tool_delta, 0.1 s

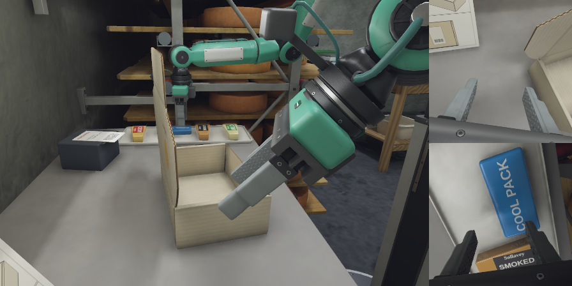R -106 276 942, 1 100 1, 3 -1 100, 63. L 29 157 272, -64 76 14, 23 1 97, 60. Base. Camera 337, 0 36 93, 100 -1 0

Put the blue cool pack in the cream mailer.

R541515499500500487507 L500500500 B500500500
